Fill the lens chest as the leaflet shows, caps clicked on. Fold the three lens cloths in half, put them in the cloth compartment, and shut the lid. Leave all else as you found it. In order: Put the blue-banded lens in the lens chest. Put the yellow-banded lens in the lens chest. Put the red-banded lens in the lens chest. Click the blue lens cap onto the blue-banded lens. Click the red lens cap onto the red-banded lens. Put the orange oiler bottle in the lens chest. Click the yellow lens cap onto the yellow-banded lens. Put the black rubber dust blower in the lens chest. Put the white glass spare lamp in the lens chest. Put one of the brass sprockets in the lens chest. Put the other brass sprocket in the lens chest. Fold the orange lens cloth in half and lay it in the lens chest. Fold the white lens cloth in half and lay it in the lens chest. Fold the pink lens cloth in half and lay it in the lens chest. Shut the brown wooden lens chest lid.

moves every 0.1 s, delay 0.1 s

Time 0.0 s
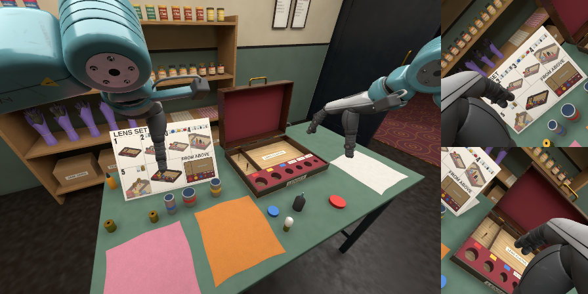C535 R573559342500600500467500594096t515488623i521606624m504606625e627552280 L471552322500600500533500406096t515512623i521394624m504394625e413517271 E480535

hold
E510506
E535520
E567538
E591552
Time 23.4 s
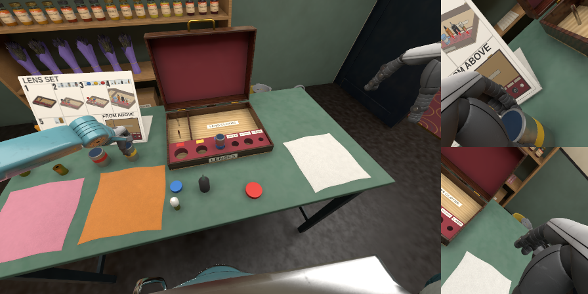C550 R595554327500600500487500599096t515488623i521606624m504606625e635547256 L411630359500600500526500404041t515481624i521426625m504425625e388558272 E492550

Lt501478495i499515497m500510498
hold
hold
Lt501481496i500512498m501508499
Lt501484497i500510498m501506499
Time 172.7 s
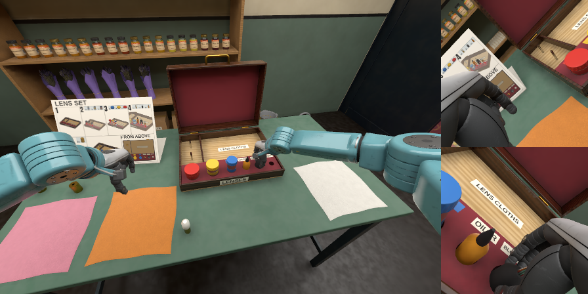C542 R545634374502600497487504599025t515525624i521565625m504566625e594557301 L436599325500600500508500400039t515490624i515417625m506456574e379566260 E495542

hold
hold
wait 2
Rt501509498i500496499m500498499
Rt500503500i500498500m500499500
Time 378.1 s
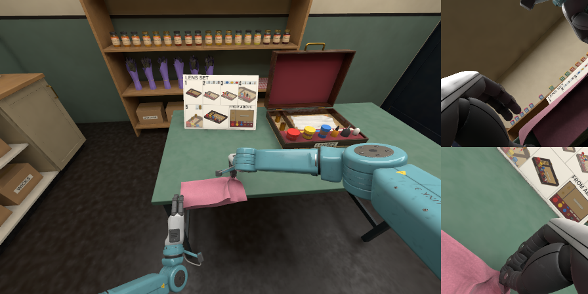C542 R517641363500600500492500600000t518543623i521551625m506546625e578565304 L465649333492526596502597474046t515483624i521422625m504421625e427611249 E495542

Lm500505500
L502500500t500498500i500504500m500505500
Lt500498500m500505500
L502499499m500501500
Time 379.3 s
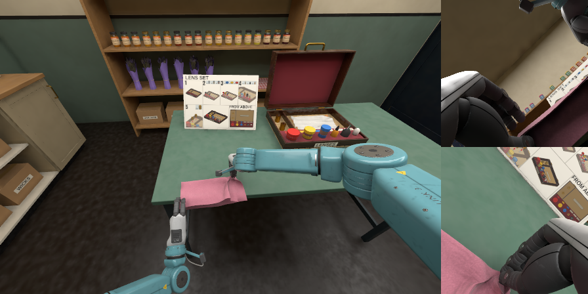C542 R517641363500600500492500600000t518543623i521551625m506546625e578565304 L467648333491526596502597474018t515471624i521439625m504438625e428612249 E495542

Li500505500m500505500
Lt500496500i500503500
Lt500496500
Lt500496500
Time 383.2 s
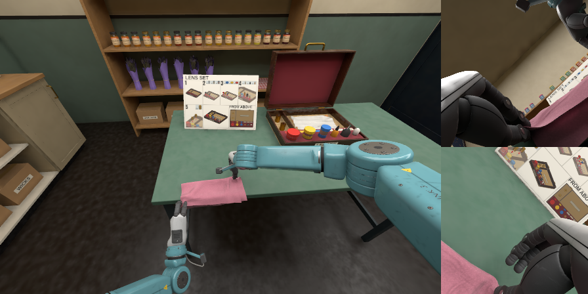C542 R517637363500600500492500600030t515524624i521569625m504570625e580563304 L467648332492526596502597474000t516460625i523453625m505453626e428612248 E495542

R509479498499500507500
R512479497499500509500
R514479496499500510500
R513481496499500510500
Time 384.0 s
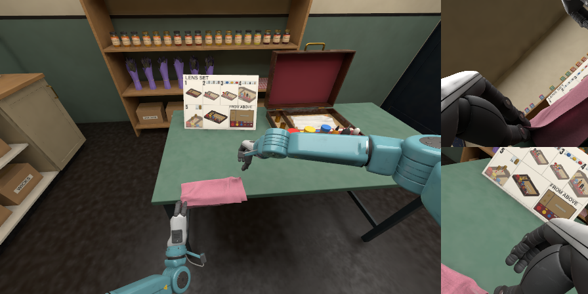C542 R525620360478597498492500600030t515524624i521569625m504570625e600556298 L467648332492526596502597474000t516460625i523453625m505453626e428612248 E495542

R503495499499500503500
R502497500
hold
hold
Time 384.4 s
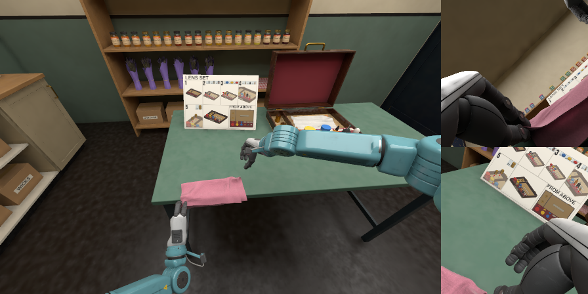C542 R527618359474597498492500600030t515524624i521569625m504570625e601555297 L467648332492526596502597474000t516460625i523453625m505453626e428612248 E495542

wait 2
Rt500495500i500505500m500505500 L500498501499500500500
R500500500500500501500t500490500i500510500m500510500 L500495501498500500500
R500499499500500502500 L500492502497500500500
R500499498500500504500 L500488502496500500500
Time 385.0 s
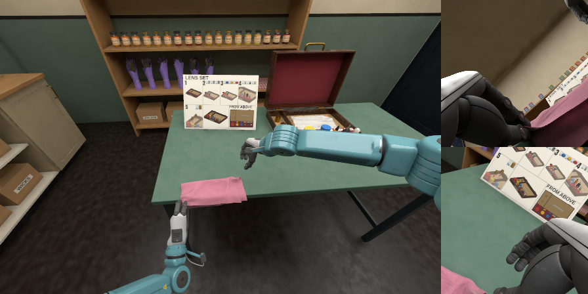C542 R527618359474596498492500600039t515520625i521574625m504574625e602555297 L468647333492527596502596473000t516460625i523453625m505453626e427612248 E495542

R500498498500500505500 L500482503495500500500e479494500
R500498497500500505500 L499478504493501499500e476492500
R500497497499500506500 L499475505492501499500e476492499
R500497497499500507500 L500473505491500499500e479492498
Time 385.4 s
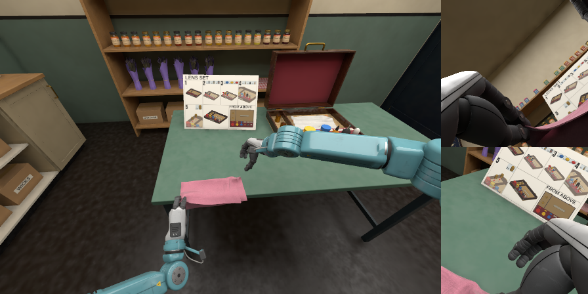C542 R526617358468595498492500600050t515515624i521579625m504579625e604556295 L468640334492535593503594465000t516460625i523453625m505453626e419609248 E495542

R501497497499500507500 L501472505490500499500
R500497496500500507500 L501472505490500499500
R500497496500500507500 L501472505490500499500
R500497496499500507500 L501472506489500499500
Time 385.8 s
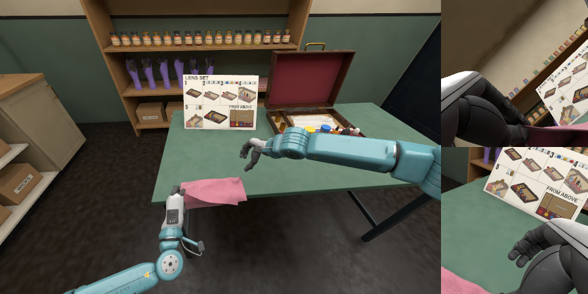C542 R526616357457590497492500600050t515515624i521579625m504580625e608557292 L468628336493550587504587451000t516460625i523453625m505453626e410606248 E495542

R500497497499500507500 L501472507489500499500
R499498497499500507500 L501472507489500499500e493492512
R499499497499500507500 L501472507489500499500
R499499496500500507500 L501473507489500499500
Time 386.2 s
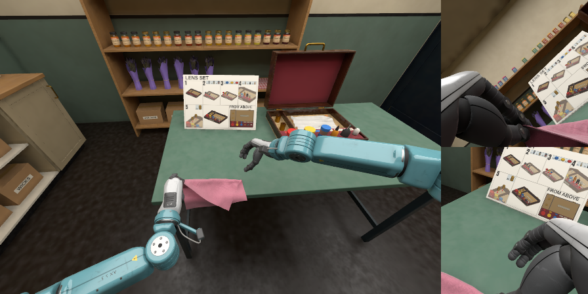C542 R526614356450586496492500600050t515515624i521579625m504580625e609558291 L468618338494562579505579439000t516460625i523453625m505453626e408604250 E495542

R499498496500500507500 L501473507489500499500
R499498497499500507500 L501472506489500499500
R498499497499500507500 L501472506488500499500
R497500497500500507500 L501473507488500499500e505488525
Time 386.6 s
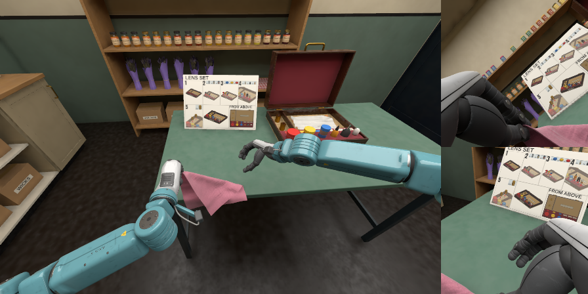C542 R525614354441581495492500600050t515515624i521579625m504580625e611559288 L469607340495573568506568427000t516460625i523452625m505453626e408600257 E495542

R497500497500500507500 L502473506490500499500e506487525
R498501497499500507500 L502473506491500499500e508487524
R497500497499500507500 L502473505491500499500e509487523
R496501497499500507500 L502473505492500500500
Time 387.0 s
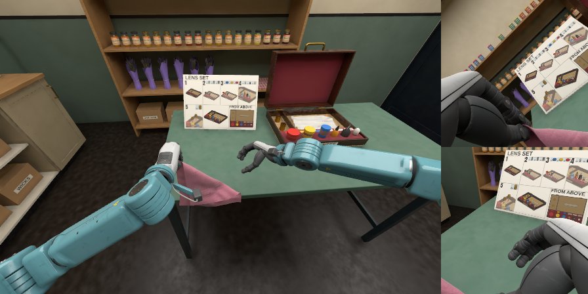C542 R523613353432573495492500600050t515515624i521579625m504580625e613561286 L470594343496584554507554416000t516460625i523452625m505453626e411594269 E495542

R496501497499500507500 L502473505492500500500
R496501497500500507500 L502473505492500499500
R496501497500500507500 L502473505492500499500
R495502497499500507500 L502473505493500499500
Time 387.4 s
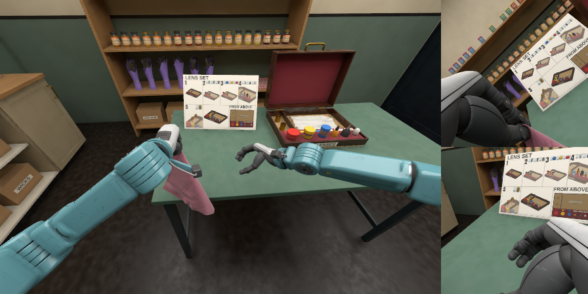C542 R521613352426567494492500600050t515515624i521579625m504580625e613563285 L470585344496589545507545411000t516459625i523452625m505453626e415590276 E495542

R495503497499500507500 L502472505493499500500
R494503497499500507500 L502473505492499500500
R495502497499500507500 L503473505492500499500
R495502497500500507500 L502473504493500499500e511476518
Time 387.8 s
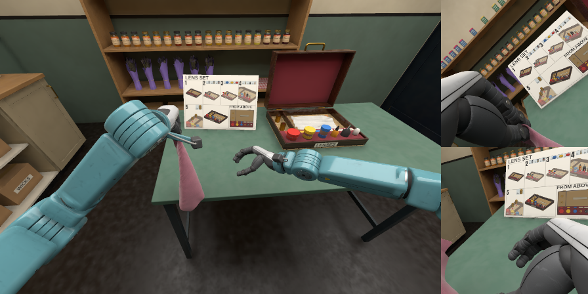C542 R519614350420559493492500600050t515515624i521579625m504580625e613566284 L471573346497594535508535407000t515459625i523452625m505453626e421582285 E495542

R495502497500500507500 L502474504493500499500e509475516
R495503497499500506500 L502477504494500500500e506474514
R496502498499500505500 L502482503495500500500e502477511
R497502499500500504500 L501486503496500500500e500480509
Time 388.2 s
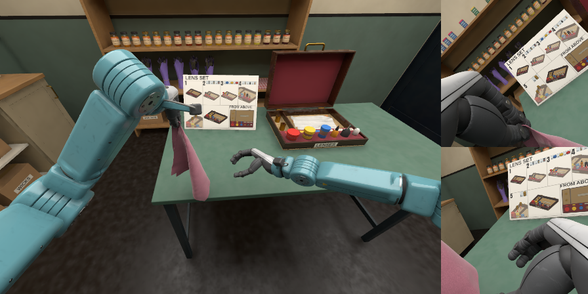C542 R516615349414550493492500600050t515515624i521579625m504580625e612569284 L472562347498597524508525403000t515459625i523452625m505453626e425569293 E495542

R498501499500500503500 L500490502497500499500e499485506
L500493501e498489503
L500497500499500500500
R499500500
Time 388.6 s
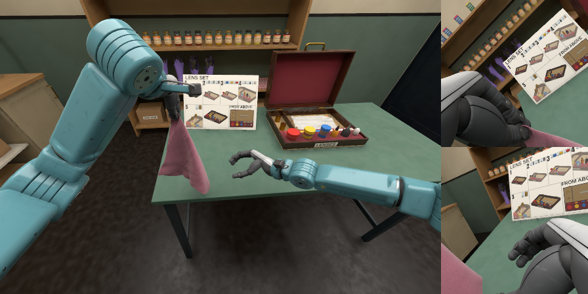C542 R516615349412547493492500600050t515515624i521579625m504580625e611570283 L473558348498598521508521403000t515459625i523452625m505453626e425565294 E495542

hold
hold
hold
hold
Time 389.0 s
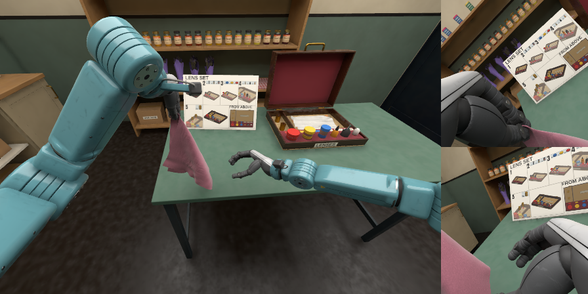C542 R515615349412547493492500600050t515515624i521579625m504580625e611570283 L473558348498598520508520402000t515459625i523452625m505453626e425565295 E495542

hold
hold
hold
hold
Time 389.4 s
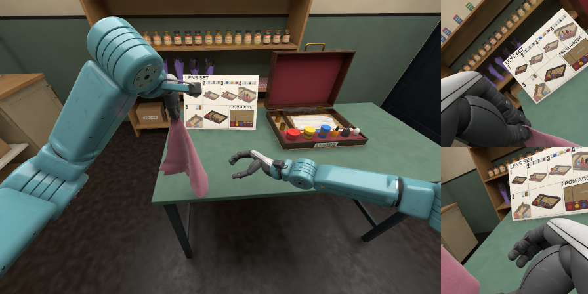C542 R515615349412547493492500600050t515515624i521579625m504580625e611570284 L473558348498598520508520402000t515459625i523452625m505453626e425565295 E495542

hold
hold
hold
hold
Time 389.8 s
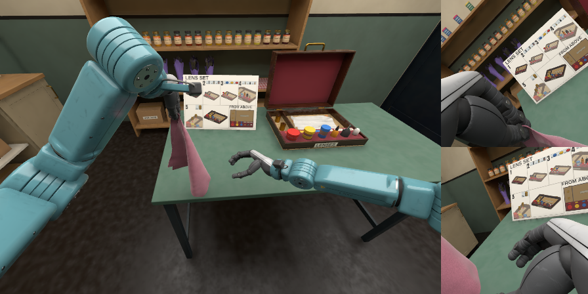C542 R515615349412547493492500600050t515515624i521579625m504580625e611570284 L473558348498598520508520402000t515459625i523452625m505453626e425565295 E495542

hold
hold
hold
hold
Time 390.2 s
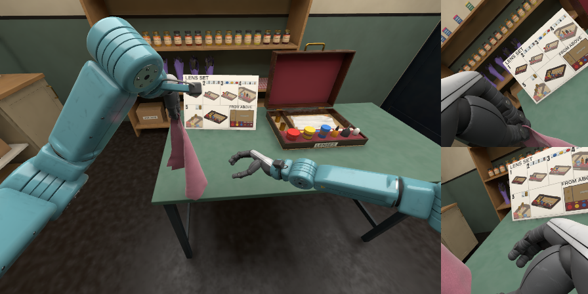C542 R515615349412547493492500600050t515515624i521579625m504580625e611570284 L473558348498598520508520402000t515459625i523452625m505453626e425565295 E495542

hold
hold
hold
hold
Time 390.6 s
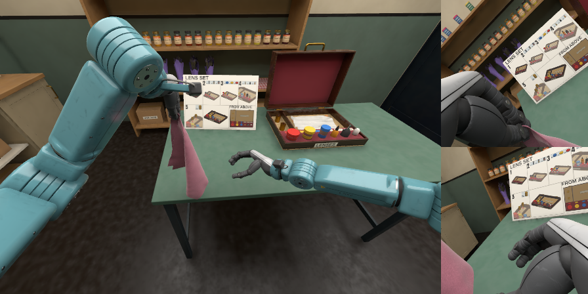C542 R515615349412547493492500600050t515515624i521579625m504580625e611570284 L473558348498598520508520402000t515459625i523452625m505453626e425565295 E495542

hold
hold
hold
hold
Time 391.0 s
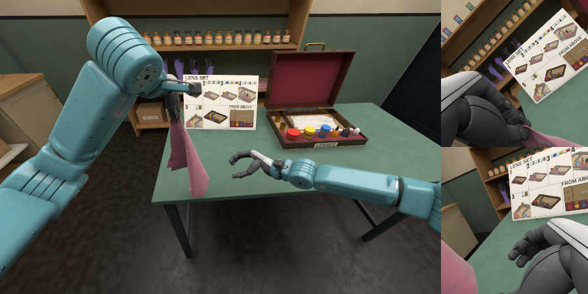C542 R515615349412547493492500600050t515515624i521579625m504580625e611570284 L473558348498598520508520402000t515459625i523452625m505453626e425565295 E495542

hold
hold
hold
hold
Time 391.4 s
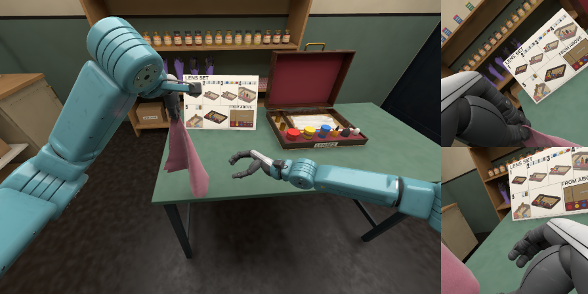C542 R515615349412547493492500600050t515515624i521579625m504580625e611570284 L473558348498598520508520402000t515459625i523452625m505453626e425565295 E495542

hold
hold
hold
hold
